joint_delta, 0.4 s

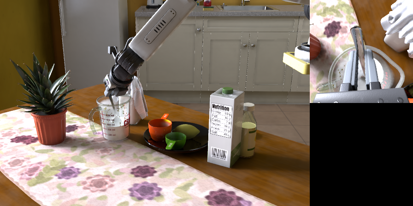R joints -6 66 71 -70 46 120, 733 -66 905, 37 -64 -67, -87 -50 0, 10. Camera 650 1043 1265, -5 -94 -34, -100 6 -1

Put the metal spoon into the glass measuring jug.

R500505497498499503490
